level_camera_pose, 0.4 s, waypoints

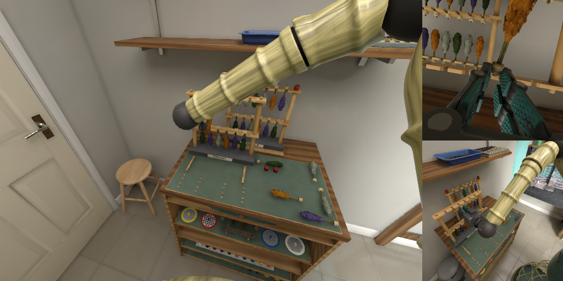R 8 287 655, 36 21 91, -91 -13 39, 16. Camera 647, 0 60 80, 100 0 0
R502572414536521591409487539016

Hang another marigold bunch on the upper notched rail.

R487563424525503597403498525014
